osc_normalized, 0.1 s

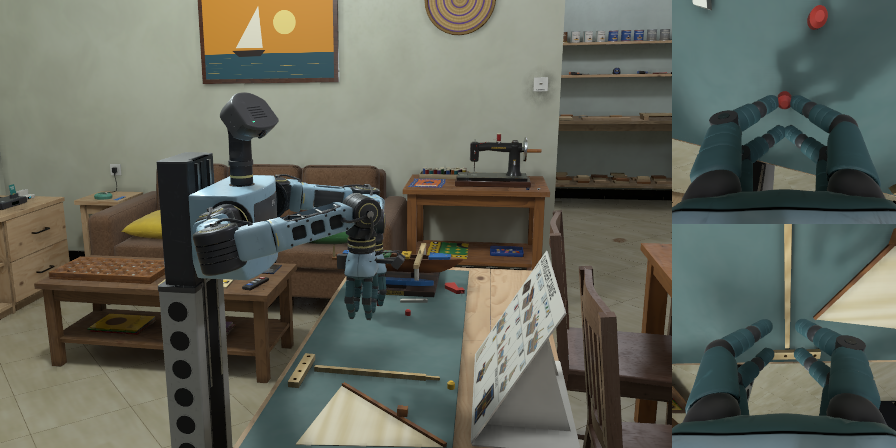R 435 -339 159, 0 1 -100, -3 -100 -1, 23, tips 19 -19 131, 19 19 131, -19 20 131, -19 -20 131. L 399 35 49, 0 0 -100, 38 -93 0, 10, tips 19 14 130, 19 -13 130, -19 -5 128, -19 7 128. Base. Camera 682 -1753 687, -20 95 -23, 98 20 -2

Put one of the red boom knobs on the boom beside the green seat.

[0.000, 0.000, 0.000, 0.000, 0.000, 0.000, 0.59, 0.000, 0.000, 0.000, 0.000, 0.000, 0.000, 0.000, 0.000, 0.000, 0.000, 0.000, 0.000, -0.021, 0.096, 0.115, 0.000, -0.001, 0.030, 1.00, 0.000, 0.000, 0.000, 0.000, 0.000, 0.000, 0.000, 0.000, 0.000, 0.000, 0.000, 0.000, 0.000, 0.000, 0.000]
